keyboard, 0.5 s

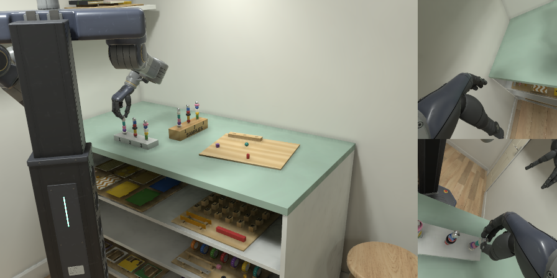R -407 561 1788, 0 100 0, -80 0 -60, 7, tips 15 36 124, 24 59 125, 6 58 125, -10 40 64, -21 39 58. L -723 437 1651, 0 100 0, 17 0 -99, 96, tips 15 12 123, 21 -106 124, 4 -106 125, -13 -107 122, -28 -104 102. Base. Camera 683, -1 36 93, 100 2 0

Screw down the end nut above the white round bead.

R> s1 e28 x7 thumb 0 1 0 index 0 -1 -1 ring 0 0 -4 little 0 0 -4
